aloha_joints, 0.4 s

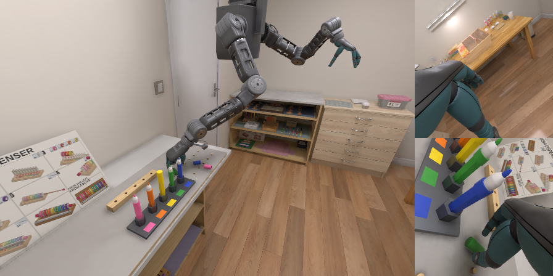R joints 36 3 123 86 -52 -31 0, 14 -666 52, -28 10 -95, -33 -94 0, 21, tips 15 22 125, 15 72 125, 7 44 74, -10 40 66. L joints 50 39 -42 117 38 -98 49, 543 168 477, 0 0 -100, -100 0 0, 96, tips 15 12 123, 21 -106 124, 4 -106 125, -13 -107 122. Torso joints 728. Base. Camera 587 -1180 570, -53 73 -43, 81 59 -1
[0.870, 0.683, -0.731, 2.050, 0.658, -1.702, 0.860, 1.00, 0.015, 0.012, 0.123, 0.021, -0.106, 0.124, 0.004, -0.106, 0.125, -0.013, -0.107, 0.122, 0.635, 0.045, 2.152, 1.496, -0.906, -0.543, -0.007, 0.22, 0.015, 0.022, 0.125, 0.015, 0.072, 0.125, 0.007, 0.044, 0.074, -0.010, 0.040, 0.066, 0.728, 0.000, 0.000, 0.000]

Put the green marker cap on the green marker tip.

[0.870, 0.683, -0.732, 2.050, 0.658, -1.702, 0.860, 1.00, 0.015, 0.012, 0.123, 0.021, -0.106, 0.124, 0.004, -0.106, 0.125, -0.013, -0.107, 0.122, 0.616, 0.079, 2.186, 1.396, -0.990, -0.486, 0.085, 0.22, 0.015, 0.022, 0.125, 0.015, 0.072, 0.125, 0.006, 0.044, 0.074, -0.010, 0.040, 0.066, 0.728, 0.000, 0.000, 0.000]
